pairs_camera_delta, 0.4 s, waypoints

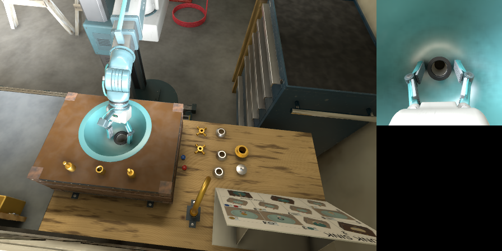R -255 44 791, -16 82 55, -96 -26 11, 67. Camera 823, 3 -49 -87

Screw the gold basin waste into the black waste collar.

position x=+16 y=-33 z=-59 rotation rx=+1.2 ry=-0.6 rz=-0.7 grip=-7
